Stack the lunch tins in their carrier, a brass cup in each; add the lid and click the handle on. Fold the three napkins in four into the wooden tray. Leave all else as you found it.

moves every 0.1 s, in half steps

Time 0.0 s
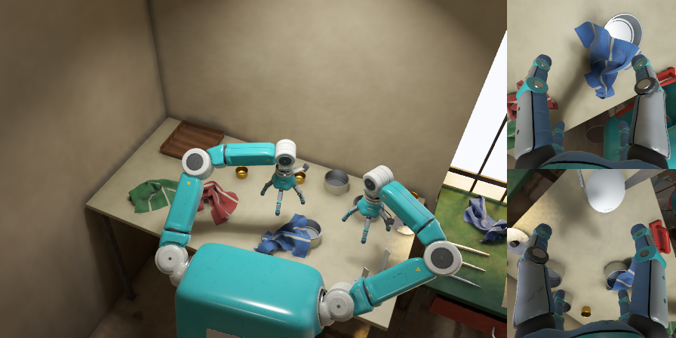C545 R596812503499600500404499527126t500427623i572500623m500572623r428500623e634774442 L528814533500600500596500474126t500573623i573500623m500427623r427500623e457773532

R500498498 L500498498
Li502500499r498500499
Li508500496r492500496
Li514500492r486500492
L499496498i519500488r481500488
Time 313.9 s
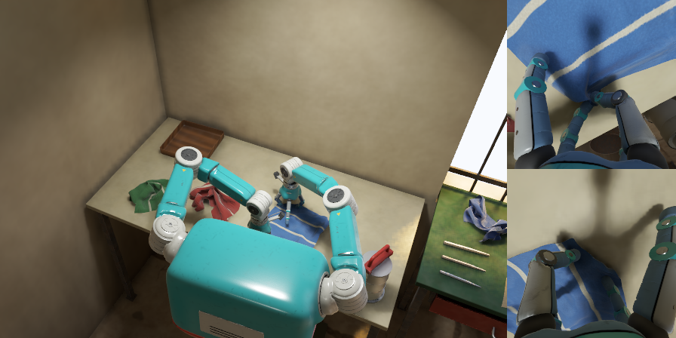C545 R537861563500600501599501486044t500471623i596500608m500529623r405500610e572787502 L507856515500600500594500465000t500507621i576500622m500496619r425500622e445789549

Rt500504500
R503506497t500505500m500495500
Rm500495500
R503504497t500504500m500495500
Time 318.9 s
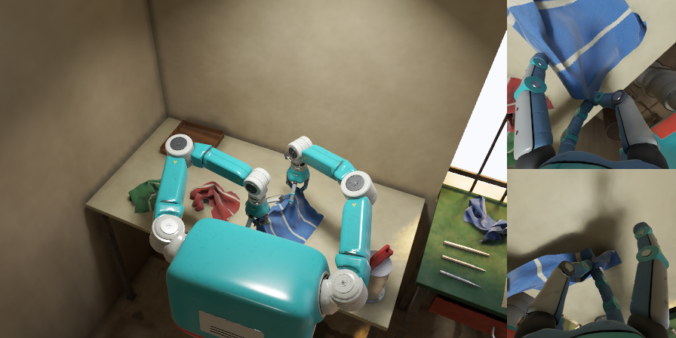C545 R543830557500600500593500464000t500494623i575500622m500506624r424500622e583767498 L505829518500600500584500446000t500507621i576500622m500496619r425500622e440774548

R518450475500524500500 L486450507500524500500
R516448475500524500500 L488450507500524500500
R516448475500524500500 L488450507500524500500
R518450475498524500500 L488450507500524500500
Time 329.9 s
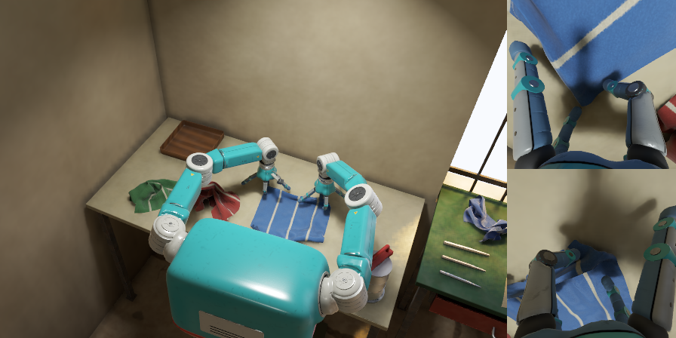C545 R570858566500600500508500400046t500470623i596500608m500530623r406500611e589782499 L515858586500600499487500401047t500530624i592500612m500470623r404500608e454794547

R502500500 L502498500
hold
R500498500 L500498500
hold
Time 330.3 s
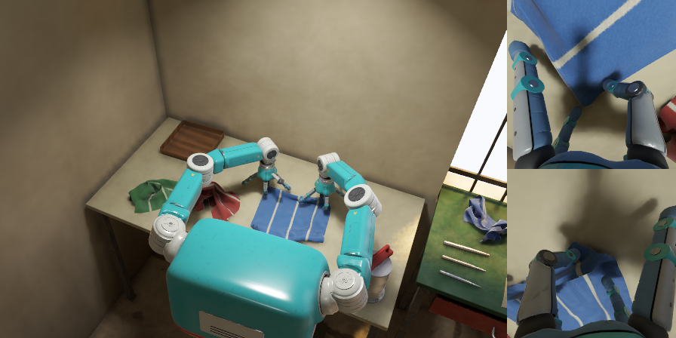C545 R571858567500600500508500400046t500470623i596500608m500530623r406500611e589783499 L515858586500600499487500401047t500530624i592500612m500470623r404500608e455795547

hold
hold
R499484496500498500500 L499484496500494500500
R497470493 L497470493500488500500
R496456491500496500500 L498454491502482500500
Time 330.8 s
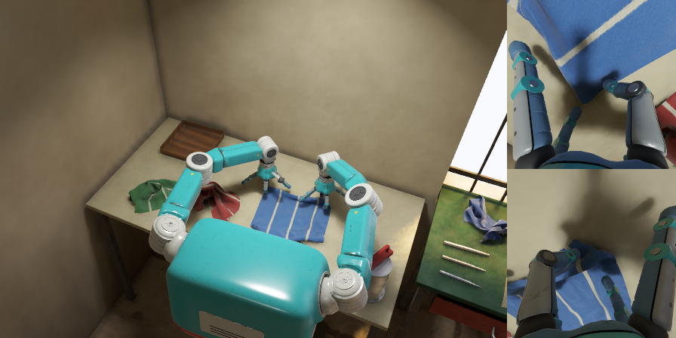C545 R570855566500600500508500400046t500470623i596500608m500530623r406500611e590781499 L515856586501600499491500400047t500530624i592500612m500470623r404500608e454793547

R495448486 L497446487502476500500
R496450481500494498500 L496448483500472500500
R493456476500494500500 L495456476500468502500
R493470478500494500500 L496470474500464502500
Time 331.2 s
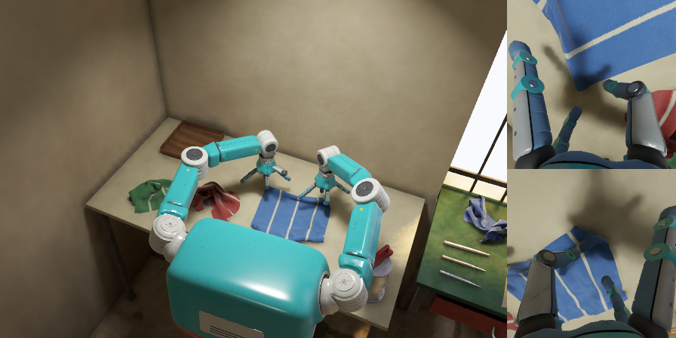C545 R569846563500600500512500401046t500470623i596500608m500530623r406500611e594772497 L514846582500600500512500401047t500530624i592500612m500470623r404500608e450787548

R493480478500494500500 L497480477500462500500
R491486477500494500500 L497486477500460500500
R491488475500494500500 L498488475500460500500
R491490475500494500500e511478488 L498490473500462500500
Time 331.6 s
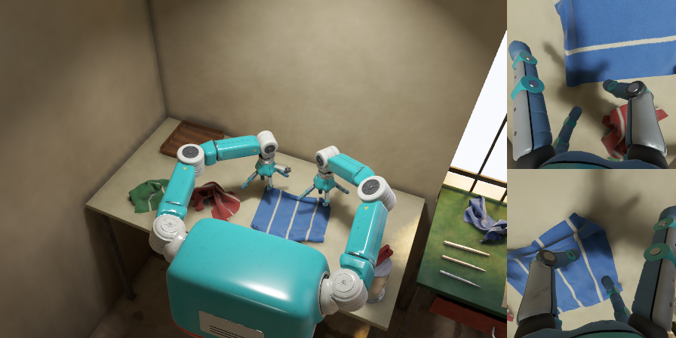C545 R567843558500600500517500401046t500470623i596500608m500530623r406500611e597768495 L514843577500600500541500409047t500530624i592500612m500470623r404500608e447785548

R491490475500494500500e509478490 L498490473500462500500
R491492475500494500500 L496490472500462500500
R493492476500494500500 L496490474500464500500
R493490476500494500500 L498490475500464500500
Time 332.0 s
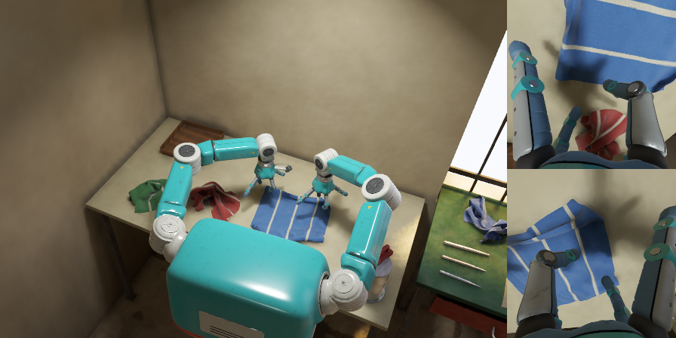C545 R566841553500600500522500402046t500470623i596500608m500530623r406500611e599764492 L513841572500600500564500424047t500530624i592500612m500470623r404500608e444784549

R492490473500494500500 L498490473500462500500
R492490473500494500500 L496490472500462500500
R490490473500494500500 L496490472500462500500
R489490475500494500500 L498492473500462500500
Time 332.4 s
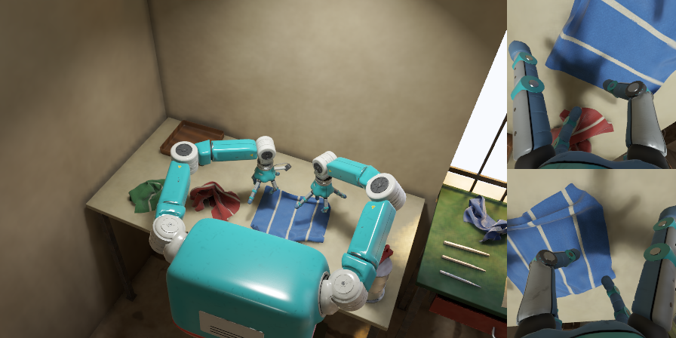C545 R564840548501600500526500403046t500470623i596500608m500530623r406500611e601760490 L512840566500600500583501445047t500530624i592500612m500470623r404500608e442783549

R491490475500494500500 L498490473500460500500
R491490475500494500500 L496490472500462500500
R491490475500494500500 L496490474500464500500
R492490473500494500500 L498490473500462500500e496486499
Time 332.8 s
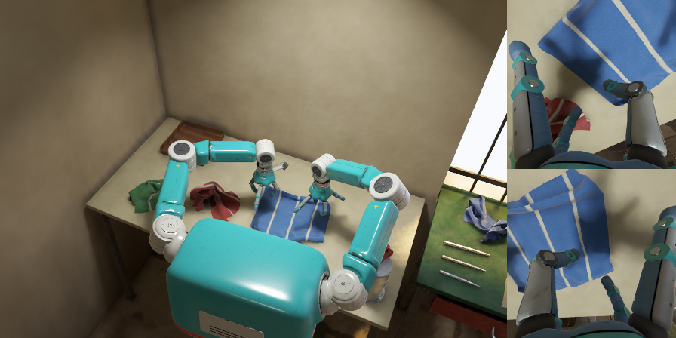C545 R562838542501600501531500405046t500470623i596500608m500530623r406500611e603758488 L512838560500600500596500471047t500530624i592500612m500470623r404500608e441782549

R492492473500494500500 L498490473500462500500
R492492473500494500500 L498490473500462500500
R491490475500494500500 L496492472500462500500
R491490475500494500500 L496490472500462500500
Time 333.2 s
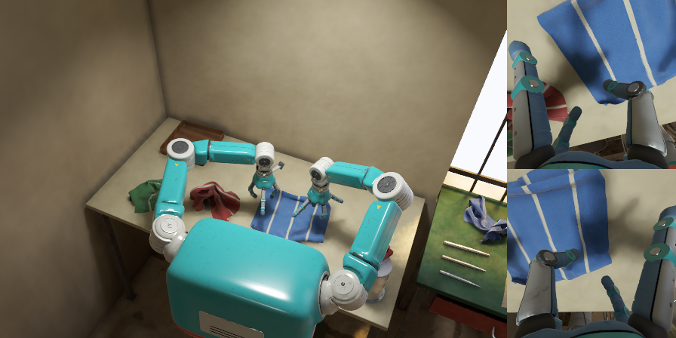C545 R560837537501600501535500406046t500470623i596500608m500530623r406500611e604755486 L511837555500600501600500500047t500530624i592500612m500470623r404500608e440779549

R491490475500494500500 L496490472500462500500
R491490475500494500500 L498490475500462500500
R493490476498494500500 L498490475500464500500
R493492478498494500500 L497492477500468500500
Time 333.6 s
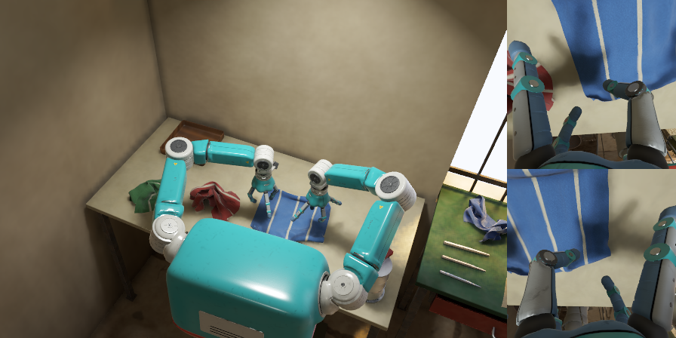C545 R559835532501600500539500408046t500470623i596500608m500530623r406500611e606753484 L511835549500600500596500528047t500530624i592500612m500470623r404500608e439778549

R492492480500496500500 L497492479500470500500
R495494485500496500500 L498494483500478500500
R496494489 L498494489500486500500
L499496494500492500500
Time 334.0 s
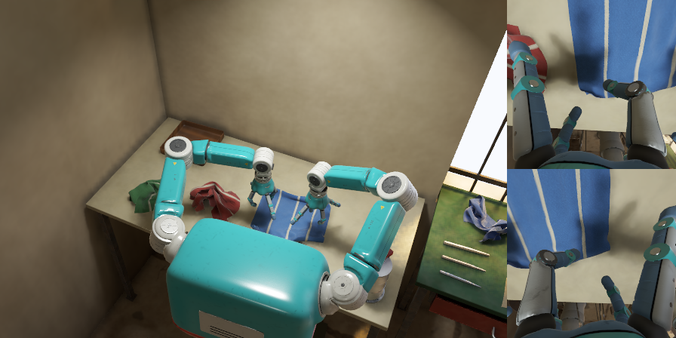C545 R558835529501600500542500409046t500470623i596500608m500530623r406500611e606752483 L510835546500600500590500544047t500530624i592500612m500470623r404500608e438777548

hold
hold
R503502503500506500500 L499502504500494500500
R506508510502512500500 L500508510500486500500
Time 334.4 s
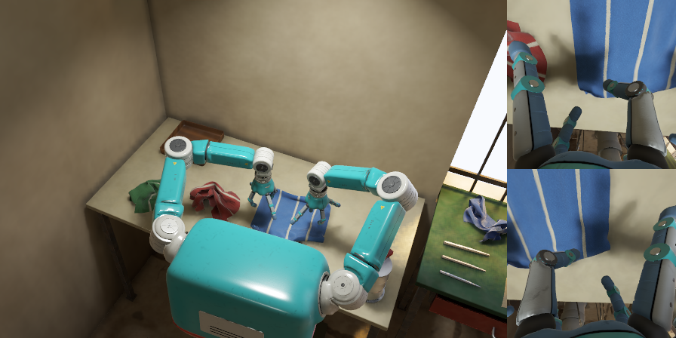C545 R558835529501600500540500408046t500470623i596500608m500530623r406500611e606752483 L510835546500600500589500546047t500530624i592500612m500470623r404500608e438777548

R508514516502518500500 L500512516500478500500
R512516519500522500500 L500516518500474500500
R515518522500526502500e494510509 L499518520500470500500
R515518524500528502500 L501520523500468500500
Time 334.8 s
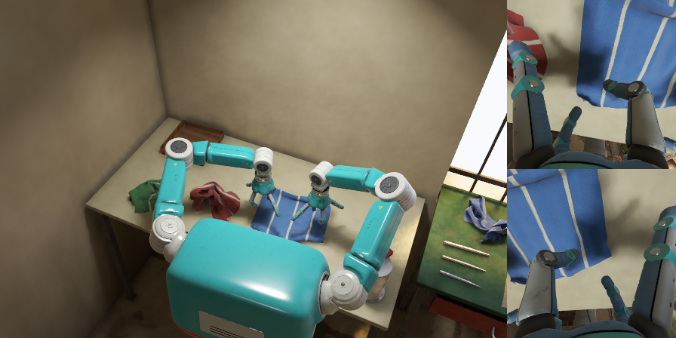C545 R560839534500600500525500403046t500470623i596500608m500530623r406500611e605754485 L510839550500600500578500562047t500530624i592500612m500470623r404500608e439779549

R514520526500528500500 L500520525500466500500
R514522526500530500500 L500520525500466500500
R516520526502530500500 L500520525500464500500
R517520524502528500500 L501520523500466498500
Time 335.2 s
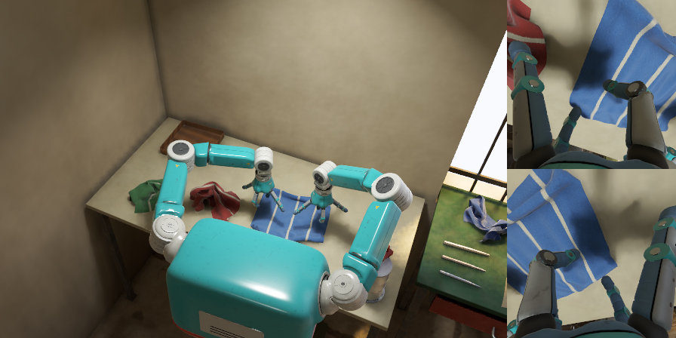C545 R564844540499600500503500400046t500470623i596500608m500530623r406500611e604758488 L511844556500600500559501581047t500530624i592500612m500470623r404500608e440782549

R515520524500528500500 L501520523500466498500
R514518526500528498500 L498520524500466500500
R513518524500526498500 L499518522500470500500
R512516519502522500500 L500516518500474500500
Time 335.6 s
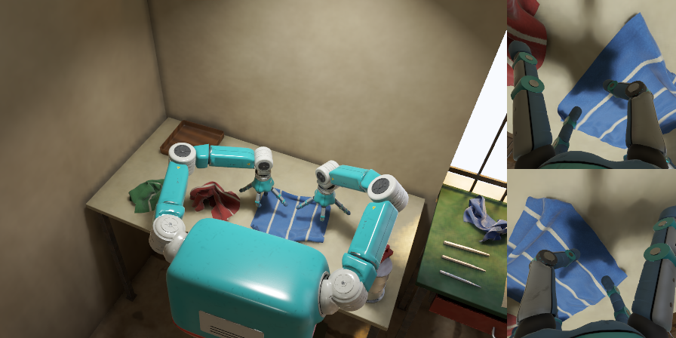C545 R567849545500600500482500402046t500470623i596500608m500530623r406500611e602762490 L511849562500600499537500593047t500530624i592500612m500470623r404500608e440785549

R507510512502516500500 L501510513500480500500
R504504507500512500500 L500506508502488500500
R503500505 L499500504502494500500
L498498500
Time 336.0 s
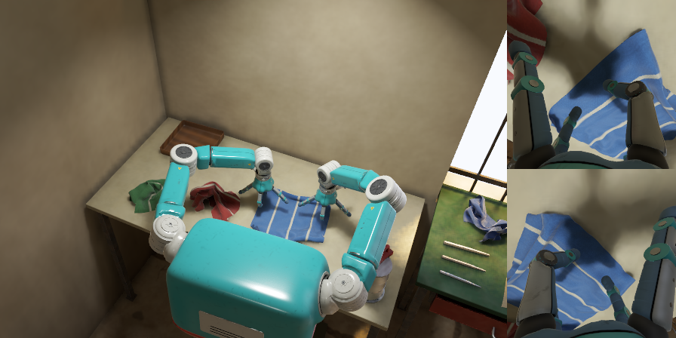C545 R569851548500600500473500404046t500470623i596500608m500530623r406500611e602764491 L511851564500600500527500596047t500530624i592500612m500470623r404500608e441786549

hold
R499496498
R499498498
R500502498 L500502498
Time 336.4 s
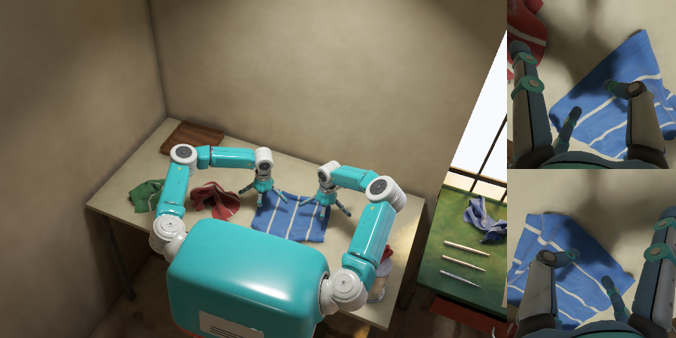C545 R569851548500600500473500404046t500470623i596500608m500530623r406500611e602764491 L511851564500600500527500596047t500530624i592500612m500470623r404500608e441786549

R500508498 L499510498
R499516498 L499518496
R499524498 L501524496
R499528498 L500528498
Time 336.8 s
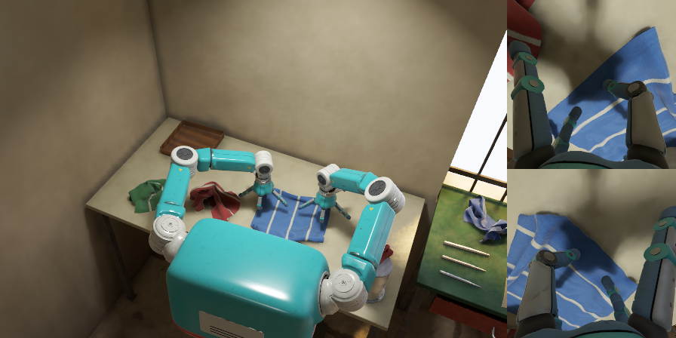C545 R569856547499600500473500404046t500470623i596500608m500530623r406500611e602767492 L511856564500600500527500596047t500530624i592500612m500470623r404500608e441788549

R500526500500500498500 L500526500
R500518500 L499518498
R500510498 L500510498
hold
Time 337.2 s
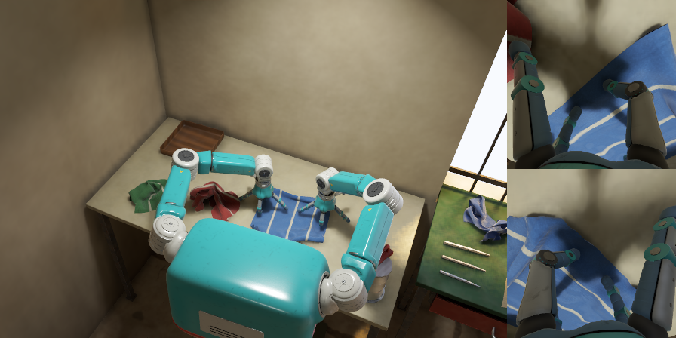C545 R569860548500600500473500404046t500470623i596500608m500530623r406500611e601769493 L511860564500600500527500596047t500530624i592500612m500470623r404500608e442791549

hold
hold
R499500498 L498498500
R499502498 L498502500
R498504500 L499504498
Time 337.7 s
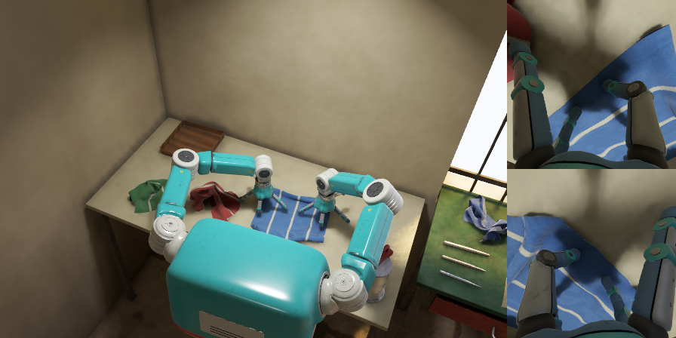C545 R569860548500600500473500404046t500470623i596500608m500530623r406500611e601770493 L511861564500600500527500596047t500530624i592500612m500470623r404500608e442791549

R500504500 L500504498
R500504498 L500504498
R500502498 L499506498
R500504498m500500501 L499506498
R500506500
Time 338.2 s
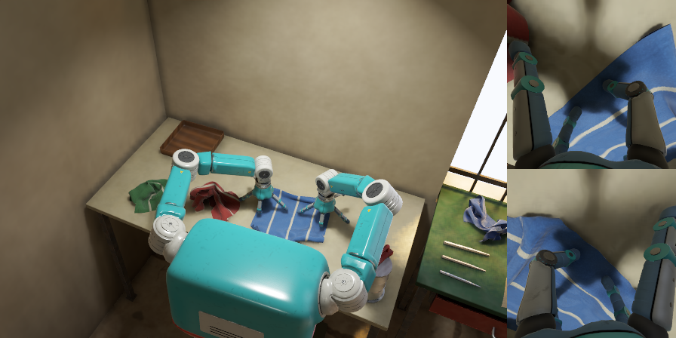C545 R569861548500600500473501404046t500470623i596500608m500530623r406500611e601771493 L511861564500600501527499596046t500530623i592500612m500470623r404500608e442792549

hold
Rm500499501 Lm500500501
R500504498
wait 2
Rt500504500m500496501r498500498 Lt500495500m500504501
R500504500t500505500 Lm500505500
Rm500495500 Lt500494500
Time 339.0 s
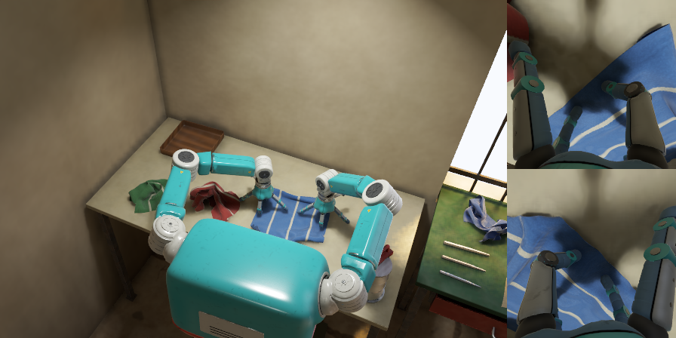C545 R569861547500600500473500404041t500473623i596500608m500528623r407500611e601771493 L511861564500600500527500596041t500527623i592500612m500472623r404500608e442792549

Rt500505500m500495500 L498504500t500495500m500505500
Rt500505500m500495500r497500497 Lt500495500m500505500
L499506498t500495500
Rt500504500m500496500 Lt500495500m500504500
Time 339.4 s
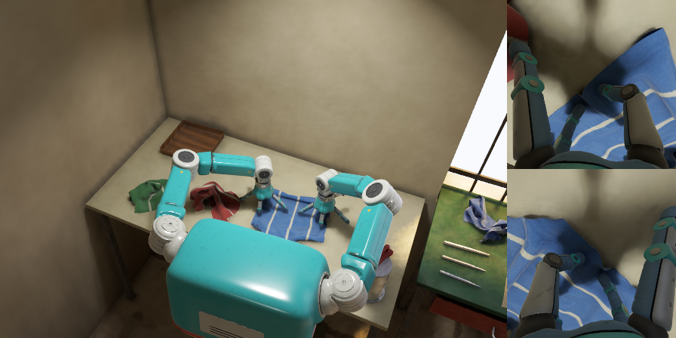C545 R569861548500600500473500404030t500479623i596500608m500522623r407500611e601771493 L511861564500600501527499596029t500521623i592500612m500478623r404500608e442792549

Rt500504500m500496500 L499504498t500495500m500504500
Rt500504501 Lt500496500m500504500
Rt500504501m500497501 Lt500496500m500504500
Rt500504501m500497501 L499506498t500496501m500504501
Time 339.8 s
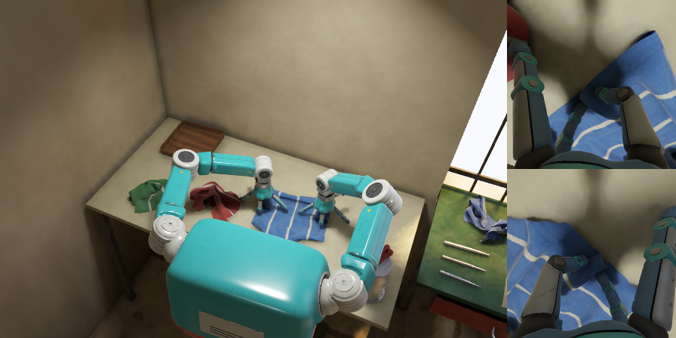C545 R569861548500600501473501404021t500484623i596500608m500519623r407500611e601771493 L511861564500600501527499596019t500515623i592500612m500482622r404500608e442792549

Rt500505500m500496500 Lt500496501
R501506496t500505500m500496500 Lt500496501m500504501
R500506498t500505500m500496500 Lt500495500m500504500
Rt500504500m500496500 L497506497t500495500m500505500
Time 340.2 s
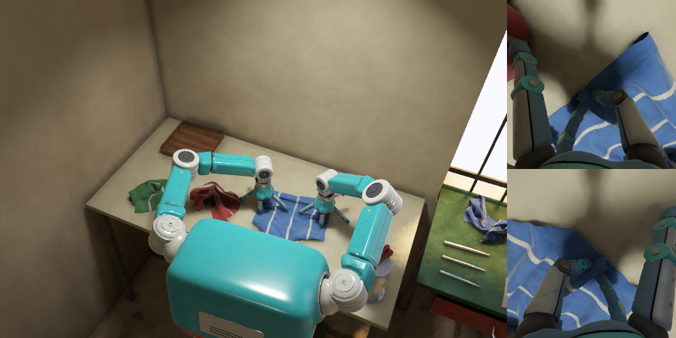C545 R569861548500600501473501404010t500491623i596500608m500514622r407500611e601771493 L511861564500600501527499596010t500509623i592500612m500486623r404500608e442792549

Rt500504501m500496501 Lt500495500m500505500
Rt500504501 L499504498t500496500m500504500
Rt500504501m500496501 Lt500496500m500504500
Rt500505500m500495500 L498506500t500495500m500505500
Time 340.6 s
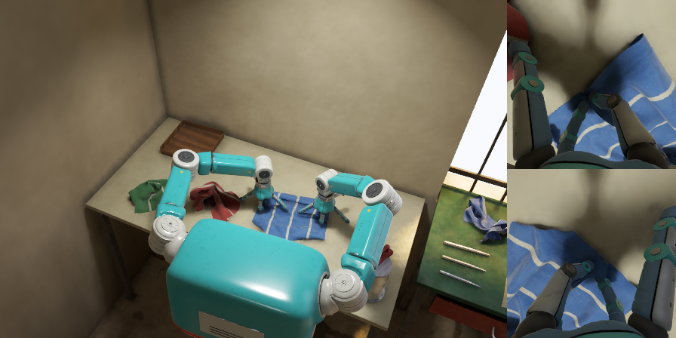C545 R569861548500600501473501404002t500495623i596500608m500511623r407500611e601771493 L511861564500600501527499596002t500505623i592500612m500490623r404500608e442792549

R500504498t500505500m500495500 Lt500496498m500506497
Rt500506497m500492496r497500497 Lt500486491i502500499m500520488r504500503
Rt500516490i497500502m500479487r499500499 L499506498t500478484i499500501m500530478r505500504
Rt500523483i495500504m500468476r502500501 Lt500476482i496500503m500533474r505500504
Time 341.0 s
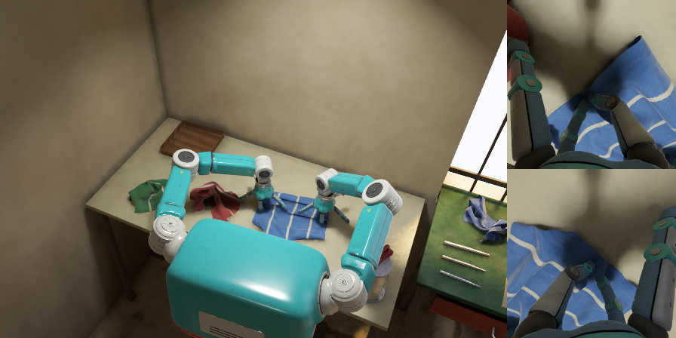C545 R569861548500600501473501404000t500497624i596500609m500510624r408500612e601771493 L511861564500600500527499596000t500503624i593500611m500491623r407500611e442792549

Rt500525481i495500504m500466473r504500503 Li494500504r505500504
R501504496i495500504r504500503 Li494500504m500532475r505500504
Ri495500504r503500502 L499506498i494500504r506500504
R500504498i495500504 Li494500504r506500504
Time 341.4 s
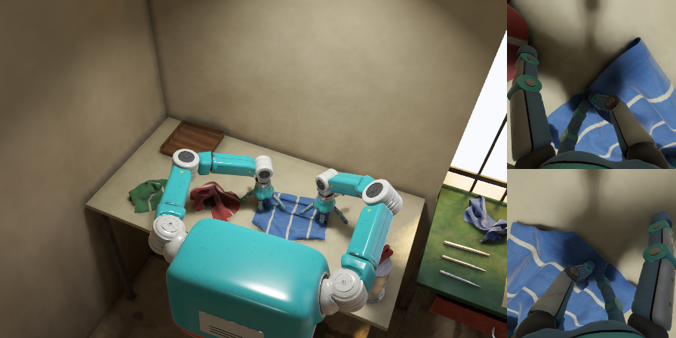C545 R569861548500600500473500404000t500497624i589500614m500510624r415500617e601771493 L511861564500600500527499596000t500503623i586500616m500491623r412500615e442792549

Ri494500504 Li494500503r506500504
Ri494500504r499500499 Li495500503r506500503
R500506498i495500503 Li496500502r506500503
Ri496500503 Li496500502r506500503
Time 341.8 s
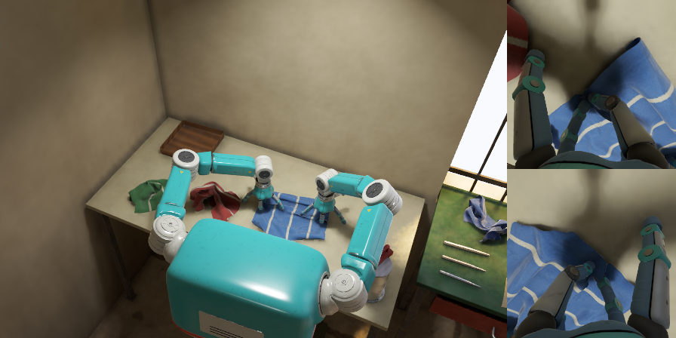C545 R569861548500600500473501404000t500497624i583500618m500510624r418500620e601771493 L511861564500600501527499596000t500503624i580500620m500491623r420500619e442792549

Ri497500502 Lr505500503
R500504498i498500501 Li497500501
Ri501500499
Ri501500499 Li498500501
Ri499500500 L497504497
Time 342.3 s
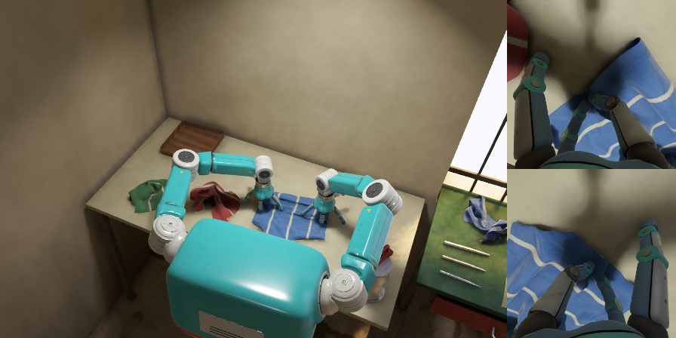C545 R569861548500600500473500404000t500497624i581500619m500510624r419500620e601771493 L511861564500600500527499596000t500503624i575500622m500491623r424500622e442792549

hold
R500506498i497500501
Ri496500502
hold
Ri497500501
R500504498
R500496498 L498496500
R500486498 L498486500
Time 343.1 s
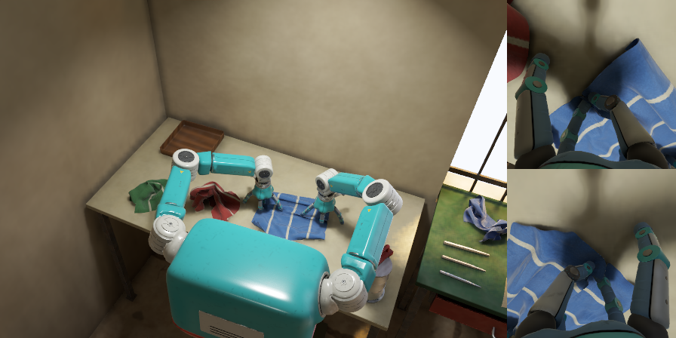C545 R569861548500600500473500404000t500497624i575500622m500510624r419500620e601770493 L511860564500600500527500596000t500503623i575500622m500491623r424500622e442792549

R502472499 L498472500
R500460498 L499460498
R500456498 L500456498
R502454500 L500454500498498500500
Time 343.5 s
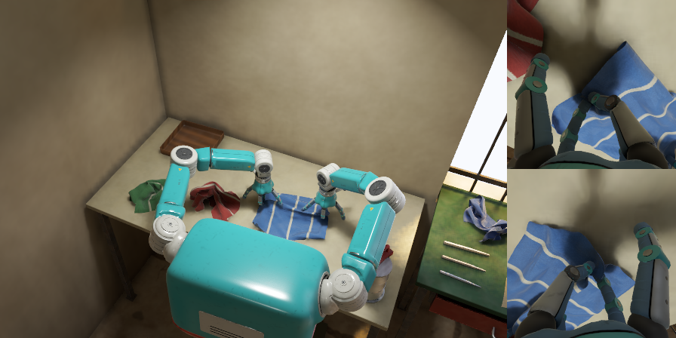C545 R569853548500600500473500404000t500497624i575500622m500510624r419500620e602766492 L511853564500600500527500596000t500503623i575500622m500491623r424500622e441788549

R501452502500500502500 L500452502
R501450502 L500452502500500502500
R503452505 L501454504
R503454507 L502454509
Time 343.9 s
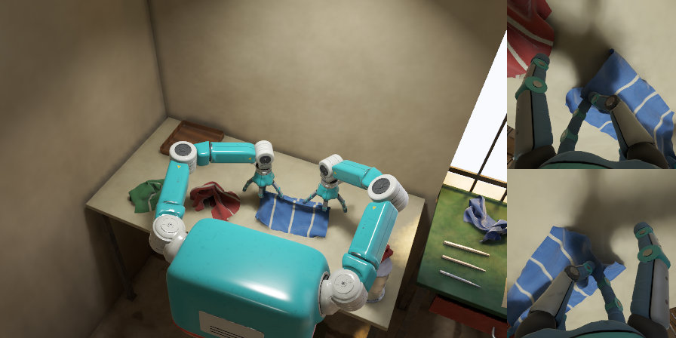C545 R570843549500600500473500404000t500497624i575500622m500510624r419500620e603762490 L511843565500600499526501596000t500503623i575500622m500491623r424500622e441783549

R502454511 L501456513
R503456513 L503456515
R507458516 L505456515
R506456518 L506456518
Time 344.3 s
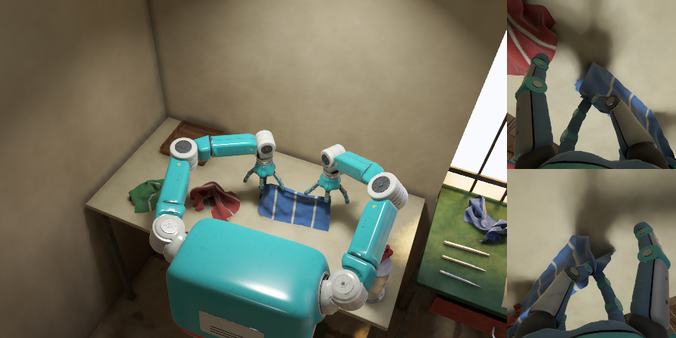C545 R571834552499600500473500404000t500497624i575500622m500510624r419500620e602759489 L512833569500600499526501596000t500503623i575500622m500491623r424500622e443779548

R504456517 L504456517
R504456517 L504458517
R504458517 L504458517
R504458517 L504458517
